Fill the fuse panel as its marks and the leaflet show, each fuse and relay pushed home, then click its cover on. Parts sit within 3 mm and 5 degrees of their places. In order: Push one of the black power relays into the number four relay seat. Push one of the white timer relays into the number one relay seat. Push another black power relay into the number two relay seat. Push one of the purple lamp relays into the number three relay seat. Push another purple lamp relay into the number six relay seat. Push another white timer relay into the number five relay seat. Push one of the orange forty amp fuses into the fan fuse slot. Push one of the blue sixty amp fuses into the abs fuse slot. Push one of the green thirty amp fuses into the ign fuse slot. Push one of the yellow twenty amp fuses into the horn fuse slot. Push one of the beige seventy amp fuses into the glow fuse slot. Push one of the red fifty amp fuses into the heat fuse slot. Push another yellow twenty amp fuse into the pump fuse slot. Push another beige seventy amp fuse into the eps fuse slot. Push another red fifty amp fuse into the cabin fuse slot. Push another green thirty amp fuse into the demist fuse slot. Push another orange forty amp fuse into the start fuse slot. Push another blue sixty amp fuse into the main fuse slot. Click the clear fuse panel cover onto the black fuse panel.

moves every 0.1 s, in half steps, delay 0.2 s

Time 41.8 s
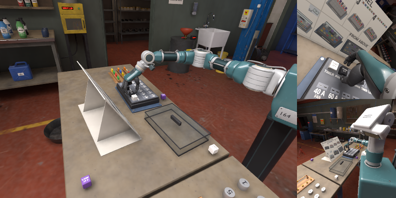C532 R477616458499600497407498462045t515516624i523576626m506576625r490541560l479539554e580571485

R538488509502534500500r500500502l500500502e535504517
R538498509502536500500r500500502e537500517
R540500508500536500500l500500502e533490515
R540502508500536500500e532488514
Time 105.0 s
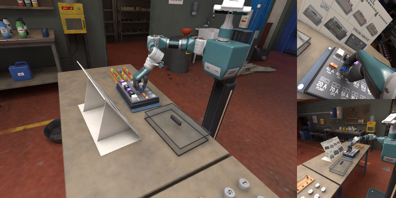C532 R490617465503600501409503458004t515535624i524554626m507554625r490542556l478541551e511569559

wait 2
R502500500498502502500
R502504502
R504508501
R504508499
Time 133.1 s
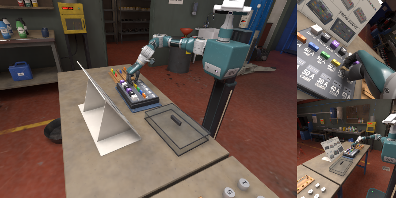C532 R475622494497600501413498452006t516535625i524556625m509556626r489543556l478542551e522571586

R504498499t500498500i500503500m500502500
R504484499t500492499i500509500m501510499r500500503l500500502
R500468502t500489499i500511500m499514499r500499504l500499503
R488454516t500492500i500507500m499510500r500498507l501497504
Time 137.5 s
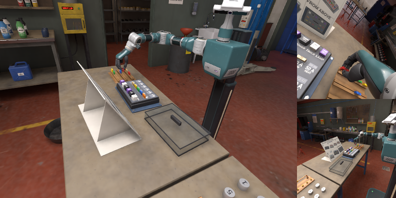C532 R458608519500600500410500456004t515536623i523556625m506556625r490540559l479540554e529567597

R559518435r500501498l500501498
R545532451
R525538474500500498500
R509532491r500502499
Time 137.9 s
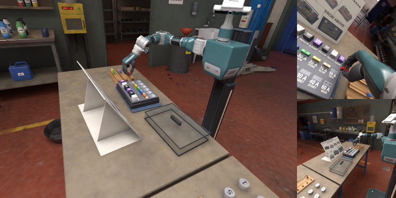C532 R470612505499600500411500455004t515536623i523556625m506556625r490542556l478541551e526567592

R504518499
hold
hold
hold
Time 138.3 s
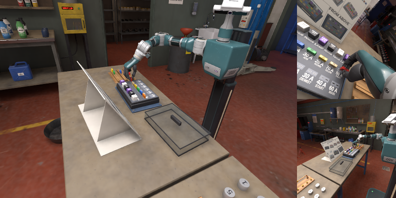C532 R471617504500600500411500455004t515536623i523556625m506556625r490543556l478541551e526569592

R502502498
R502506498498500502500
R502508498
R502506500
R502506500
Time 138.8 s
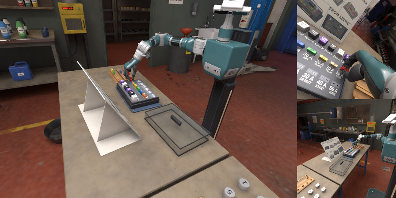C532 R471618504499600499411499455004t515536623i523556625m506556625r490543556l478541551e526569592

R504508499
R504508499
hold
hold
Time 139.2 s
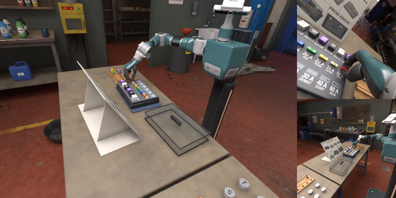C532 R471619504499600499411499455004t515536623i523556625m506556625r490543556l478541551e526570592

R502512500t501514496i499492497m500493497
R502520500t503523490i498487494m500488494r500500501
R504524499t503526488i497486493m500487493
R504528499t503527488
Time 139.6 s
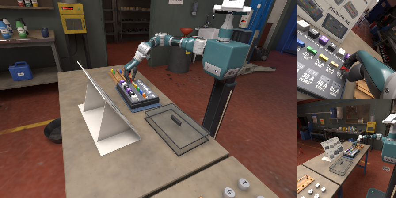C532 R470620504499600499411499455004t515536624i524555625m506555624r490543556l478541551e526570592

R504526499i497487494r499500500
Rm497489495
Ri497488495
hold
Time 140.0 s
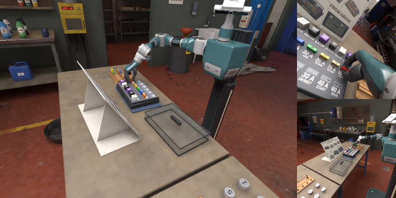C532 R470622504499600499411498455003t515536623i524554624m508554624r490543556l478541551e526571592

hold
hold
R502508502t504521492i499490496m500491496
R502502502t501507498i500497499m500497499
Rt500499500i500501500m500501500
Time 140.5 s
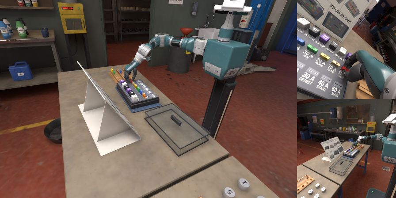C532 R471622504499600499411498455003t514536623i522554624m505554624r489543556l478541551e526571592

Rt500499500
Rt500499500i499502500m500502500
R504496499t500499500i500502500m500502500
R504482499t500495500i500506500m500507500r500499501l500499501
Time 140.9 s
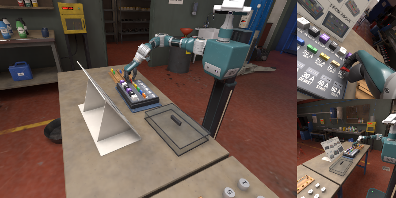C532 R470622504499600499411499455007t514534624i523556624m506556624r489543556l478541551e526571592

R500466502t500491500i501510500m500511500r500500503l501498503
R486454518i501509501m500509501r500499504l501498505
R472452540t501496501i501506501m501506501l501499503
R455468565r501497504l500500502e520488529
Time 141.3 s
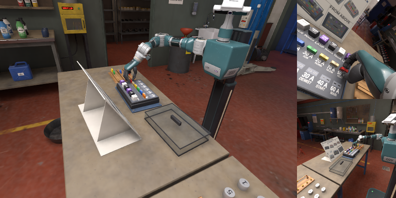C532 R470617504499600499411499455022t514527624i523564624m506565624r490543558l478540553e526569593

R443488583t501500500i500502500r500498504l500500502e525494531
R438498590i500501500r500499505e522498527
R438502590r500500502l501500502e517502520
R438502590r500500502l501500502e510502513
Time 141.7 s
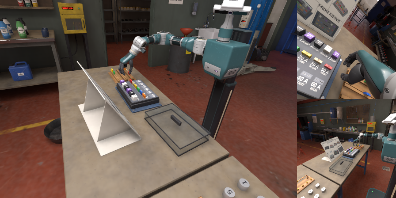C532 R458612522500600499411499455029t515525624i523569625m506569625r490540564l478539557e531568599

R438502590502500500500e507502507
R438500590l500500502
R438502590l500500501
R438504590
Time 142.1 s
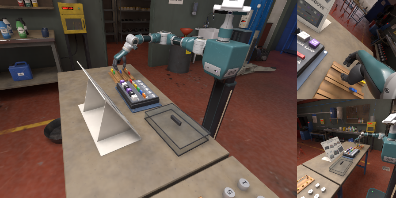C532 R445613540500600500411500455029t515525624i523569625m506569625r490540566l479539559e533568600

R440506588
R446512576
R457524565
R473530540
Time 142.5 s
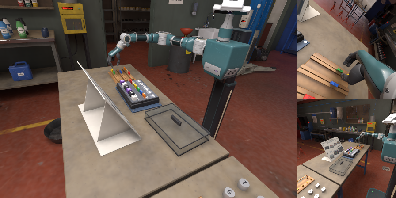C532 R432614559501600499411500455029t515525624i523569625m506569625r490540566l479539560e530570597

R490530518
R501516504e495502495
Re495494497
hold
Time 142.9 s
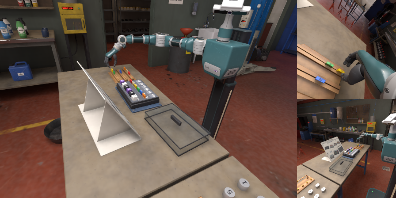C532 R426621567500600500411500455029t515525624i523569625m506569625r490540566l479539560e528571595

hold
R504514499t500502500i500497500m500497500
R506526499t500504500i500495500m500495500
R506530497i500495500m500495500
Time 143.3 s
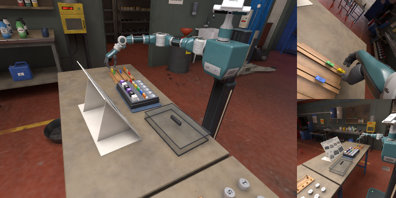C532 R426621567500600500411500455029t515525624i523569625m507569625r490540566l479539560e528571595

R504524497t500504500i500495500m500495500
R504514499t500503500i500495500m500495500
R504502499t500503500i500495500m500495500
Rt500503500i500495500m500495500
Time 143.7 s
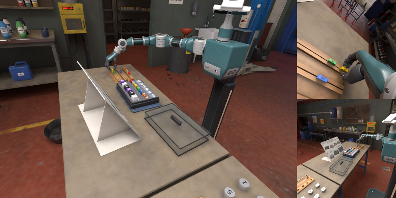C532 R426627567500600500411500455017t515530624i524562625m506562625r490540566l479539560e528573594

Rt500504500i500495500m500495500
Rt500504500i500495500m500495500
Rt500504500i500494500m500495500
Rt500502499i500498499m500498499
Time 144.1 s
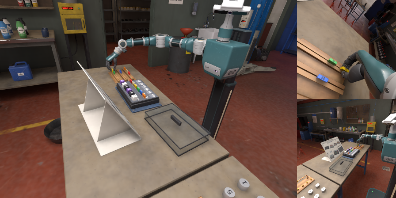C532 R426628567500600500411500455008t515533624i524556626m507556626r490540566l479539560e528573595

R504496499t500508498i499496498m499497498r500501498l500500498
R504482499t501514495i498495497m499495496r500500497l501500497
R504462497t501514495i498494497m499494496r500500497
R509438491t501514495i498492497m500493497r500500497l501501497
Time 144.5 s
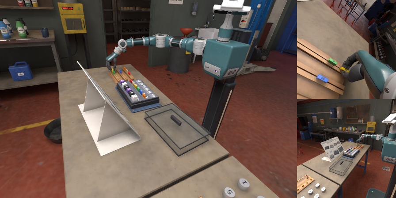C532 R426627567500600500411500455006t515534624i524555626m506555625r490540565l478539558e528572595

R517422479t501513496r500500497
R536426456r500500497l500500498
R555444431r500500497l500500498
R565468416
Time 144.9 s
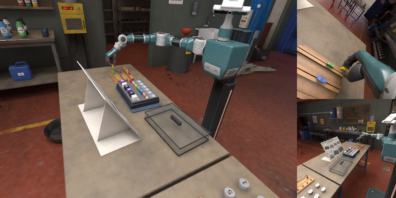C532 R429614564500600500411500455004t515535624i523555625m507555625r490540561l479540555e530568597

R568488409r500501497l500501498
R572498409
R572500411
R572500409r500501499l500501499
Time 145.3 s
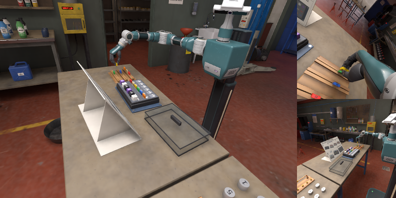C532 R442608546499600500411500455004t515535624i523554625m507555625r490541558l478540553e534568601

R571500407
R572498409
R570498411r499501499
R570498409
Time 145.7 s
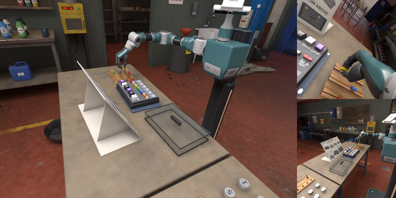C532 R457608526499600500411500455004t515535624i523554625m507555625r490542557l478541551e532568600

R570500409
R572500409
R572500409
R572498409
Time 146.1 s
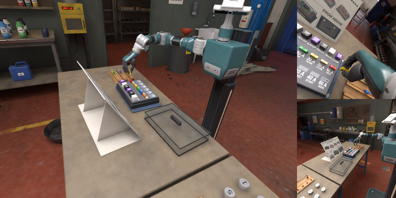C532 R471608507500600500411500455004t515535624i523554625m507555625r490542556l478542551e526569592

R570498409
R570500409
R570500411
R572500411
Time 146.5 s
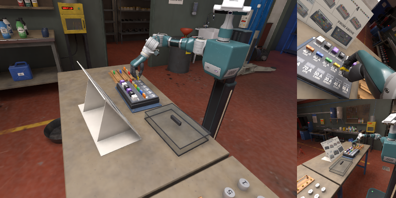C532 R486608487500600500411500455004t515535624i523554625m507555625r490542556l478542551e517570578

R570502411
R562514422
R548530439
R527536466
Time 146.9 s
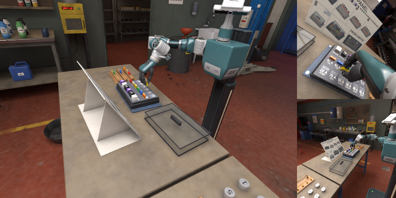C532 R501609468500600500411500455004t515535624i523554625m507555625r490542556l478542551e511572559

R512536488e497458490
R504522499
hold
hold
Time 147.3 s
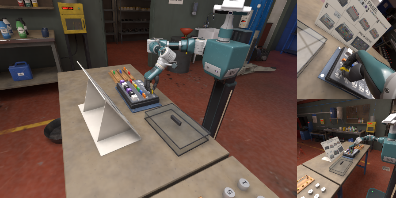C532 R505617461500600500411500455004t515535624i523554625m507555625r490542556l478542551e510567554

hold
R501502496502498500500t502513496m499492496r500501499
R501506494502498498500
R501508496502500498500
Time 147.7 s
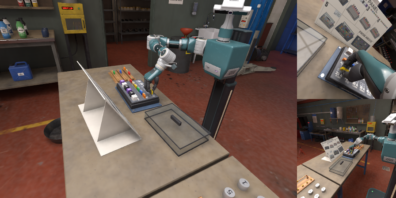C532 R505617461500600500411500455004t515535624i523554625m507555625r490542556l478542551e510568554

R502506498
R502508500
R502508500
R502508500
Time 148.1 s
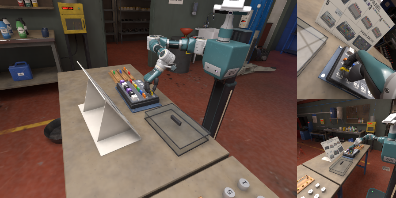C532 R505618460501600501411501455004t515535624i523554625m507554625r490543556l478542551e510569553

hold
R502504500
hold
R502504500t502517494i499492497m499492496
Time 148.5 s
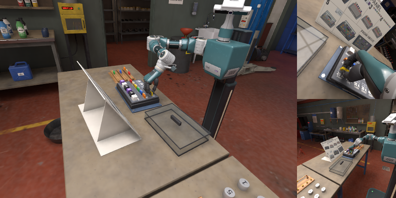C532 R505619460501600501411501455004t515535624i523554625m507554625r490543556l478542551e510569553

R502510500t503526489i498487495m498487493r500500501
R502518500t504529487i497485494m498486492
R502524502t504529487
R502528502m503487493r500500499
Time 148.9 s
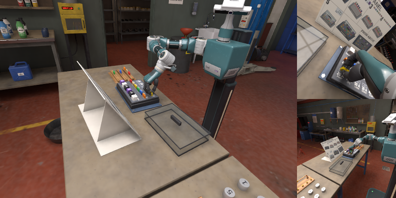C532 R505620460501600500411501455003t515535624i525553625m502553625r490543557l478542551e510569553

R502526502502500500500
hold
hold
R502508502t501516495i498493497m502493497
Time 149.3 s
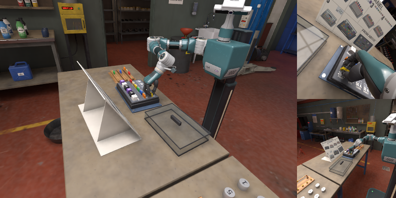C532 R505622460501600500411501454003t515535624i525553625m502553624r490543556l478542551e510571553

R502502502t499500500i500499500m500499500
Rt500499500i500501500m499501500
Rt500499500i500502500m499502500
Rt500499500i500502500m499502500
R504496499t500498500i500503500m500503500r500500501
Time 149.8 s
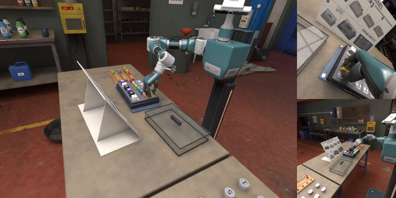C532 R505622461501600501411501454007t515532624i525554626m502554625r490543556l478542551e510571553

R504482499t500492499i500511499m501509500r500500503l500499501
R500468502t500492500i499513500m502512501r500499503l501498505
R492456517t500495500m503510501r500498507l500499504
R485454538l500499503
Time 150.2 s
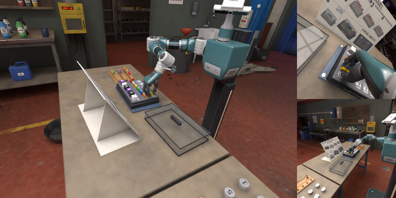C532 R505620461501600501411501455019t515527624i525562625m502561625r490542558l478541552e510569554

R473466565m503502500r500500503l500500502e517478574
R464486584r500500502
R459496593r500500502l501500502
R461500595
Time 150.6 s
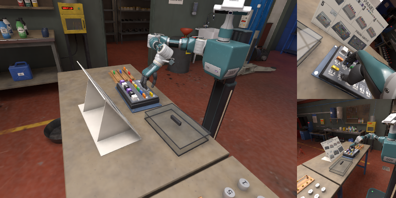C532 R500612471501600501411501455029t515524624i524569626m506568626r490541564l478540556e514565568

R459502595l500500502
R459502593
R459500593l500500501e556498579
R459500593
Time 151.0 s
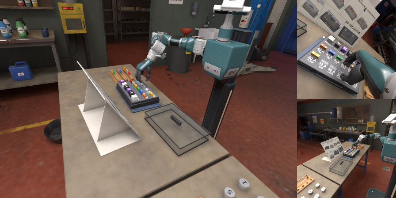C532 R491612493501600501411501454029t515524624i524569626m506569626r490541566l478539559e523567588

R459500595
R459502595
R459500595498502502500
R459500593
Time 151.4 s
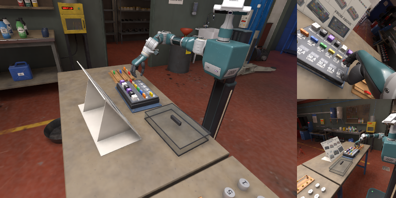C532 R481612513501600501411501454029t515524624i524569626m506569626r490541566l478539559e535567603

R459500593
R459500593
R459502595
R459502595
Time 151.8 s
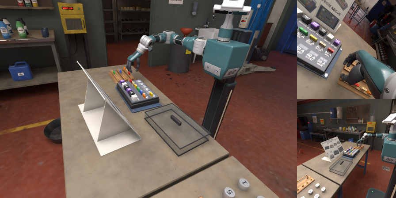C532 R472613534500600500411500455029t515524624i524569626m506569626r490541566l478539559e546568611

R459502595
R459504591
R465514582
R473524565
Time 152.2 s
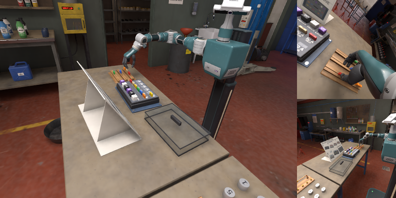C532 R462614555500600500411500455029t515524624i524569626m506569626r490541566l478539559e551568615

R485530538
R494530517
R501516504
R504504499
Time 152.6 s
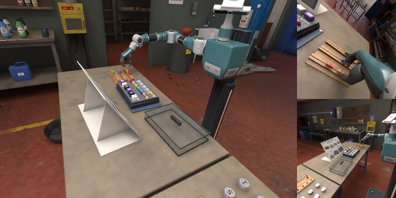C532 R457619567500600500411500455029t515524624i524569626m506569626r490541566l478539559e552568615

R504498497
hold
hold
hold
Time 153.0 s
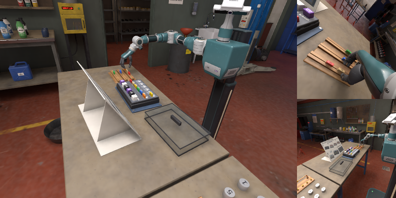C532 R457621568500600500411500455029t515524624i524569626m506569626r490541566l478539559e552568615

R502514498t500505500i500494500m500494500
R501528496
R502532498500498500500t500505500i500494500m500494500
R504528497t500504500i500494500m500494500
R504516497t500504500i500494500m500494500
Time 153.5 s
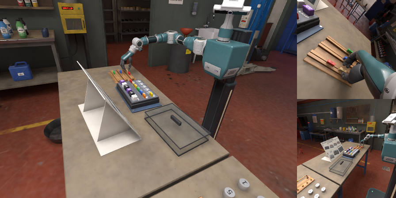C532 R457626567500600500411500455019t515529624i524563626m506563626r490541566l478539559e551568615

Rt500504500i500494500m500494500
Rt500504500i500494499m500494499
Rt500504500i500494499m500494499
Rt500502499i499498499m500498499
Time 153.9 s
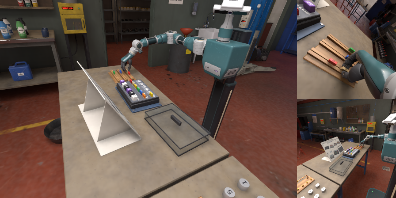C532 R457628567500600500411500454007t515533625i524555626m506555626r490541566l478539559e551568615

Rt501508497i499497499m500497498r500500499l501500499
R504500499t501514495i498495498m499495497r500500497l501500497
R504496499t501515495i499494498m499494497
R504482499i498493497m499493497r500500497l501500497
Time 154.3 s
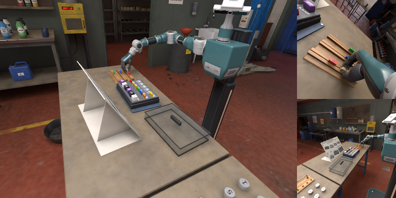C532 R457628567500600500411500454005t515535624i524555625m506555625r490541564l479539557e551568615

R504462497t501513496r500500497
R505438493l500500498
R510422482r500500497l500500498
R522426454
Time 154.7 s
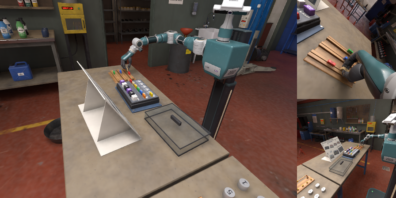C532 R457621567500600500411500454004t515535624i523554625m506554625r490540561l479540555e552568615

R536440426r500501497l500501498
R545466407
R548486398
R550496398r500501498l500501499
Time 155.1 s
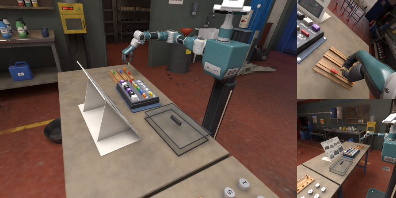C532 R463608553500600500411500454004t515535624i523554625m506554625r490541558l479540552e550567614

R550498398
R550500398498500500500
R550500396
R550500398
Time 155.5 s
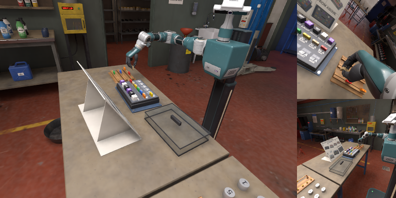C532 R473608530500600500411500455004t515535624i523554625m506554625r490542556l478541551e543568609

R550500398
R550500398
R552498396
R552498396
